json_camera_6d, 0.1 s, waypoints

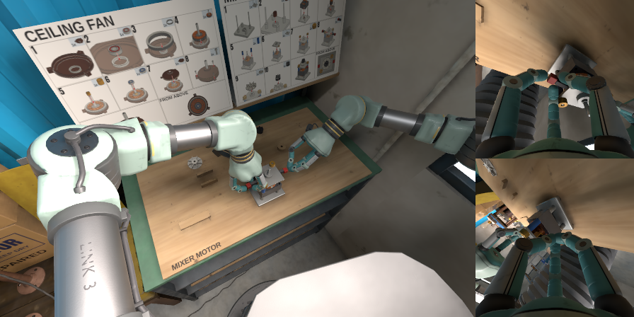R 172 25 693, -63 67 39, 71 70 -7, 0, tips 0 -4 145, 5 4 146, -5 4 146. L 38 77 653, 17 58 79, 4 -81 59, 20, tips 0 16 145, 19 -11 147, -13 -10 145. Base. Camera 683, -1 -58 -82
{"right": {"position": [0.172, 0.025, 0.693], "rotation": [0.326, -0.230, 0.917, 0.706, 0.704, -0.075], "gripper": 0.000, "thumb": [0.000, -0.004, 0.145], "index": [0.005, 0.004, 0.146], "middle": [-0.005, 0.004, 0.146]}, "left": {"position": [0.038, 0.077, 0.653], "rotation": [-0.984, 0.071, 0.163, 0.038, -0.810, 0.586], "gripper": 0.020, "thumb": [0.000, 0.016, 0.145], "index": [0.019, -0.011, 0.147], "middle": [-0.013, -0.010, 0.145]}, "base": [0.000, 0.000, 0.000]}

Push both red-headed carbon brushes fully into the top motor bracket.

{"right": {"position": [0.172, 0.026, 0.693], "rotation": [0.326, -0.233, 0.916, 0.704, 0.706, -0.071], "gripper": 0.058, "thumb": [0.000, 0.028, 0.118], "index": [-0.036, -0.021, 0.098], "middle": [0.036, -0.021, 0.099]}, "left": {"position": [0.038, 0.071, 0.644], "rotation": [-0.984, 0.072, 0.162, 0.037, -0.810, 0.585], "gripper": 0.022, "thumb": [0.000, 0.019, 0.146], "index": [0.018, -0.011, 0.146], "middle": [-0.015, -0.011, 0.145]}, "base": [0.001, 0.000, 0.000]}
